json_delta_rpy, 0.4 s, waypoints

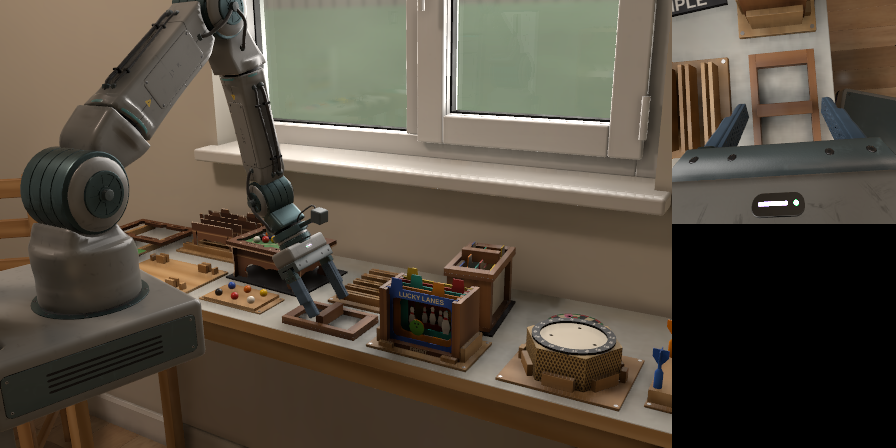R 487 -23 43, 15 -51 -85, -96 -27 0, 87. Base. Camera -315 -993 578, 62 73 -29, 75 -66 -3

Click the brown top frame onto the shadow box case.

{"arm": {"position": {"x": 2.3, "y": -6.7, "z": -13.6}, "rotation": {"roll": 0.0, "pitch": -0.1, "yaw": 0.1}}, "base": {"forward": -0.1, "left": 0.0, "turn_left": 0.0}}
